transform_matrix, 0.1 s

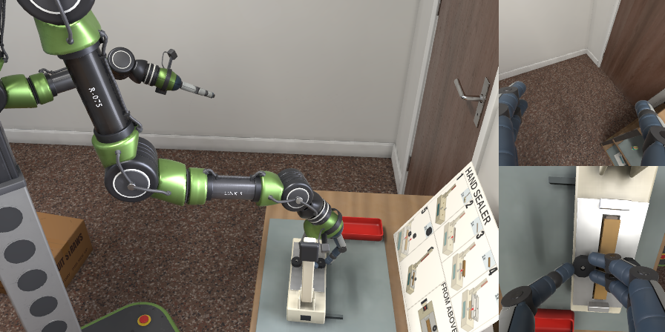R 487 -403 88, 0 -1 -100, -86 51 -1, 17, tips 0 -18 145, 12 16 146, -12 16 146. L 471 206 301, 78 26 -57, 31 -95 0, 126, tips 0 75 145, 12 -74 147, -12 -74 147. Base. Camera -88 -1039 1010, 41 69 -60, 84 -54 -3
right matrix: -0.513 -0.859 0.002 0.487 -0.859 0.513 -0.010 -0.403 0.008 -0.007 -1.000 0.088; gripper: 0.017; thumb: 0.000 -0.018 0.145; index: 0.012 0.016 0.146; middle: -0.012 0.016 0.146
left matrix: 0.546 0.313 0.777 0.471 0.179 -0.950 0.257 0.206 0.818 -0.001 -0.575 0.301; gripper: 0.126; thumb: 0.000 0.075 0.145; index: 0.012 -0.074 0.147; middle: -0.012 -0.074 0.147
base: 0.000 0.000 0.000

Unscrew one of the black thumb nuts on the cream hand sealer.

right matrix: -0.527 -0.850 0.003 0.486 -0.850 0.527 -0.003 -0.403 0.001 -0.004 -1.000 0.089; gripper: 0.002; thumb: 0.000 -0.007 0.141; index: 0.012 0.010 0.144; middle: -0.012 0.011 0.144
left matrix: 0.545 0.313 0.778 0.470 0.178 -0.950 0.257 0.206 0.819 -0.001 -0.574 0.301
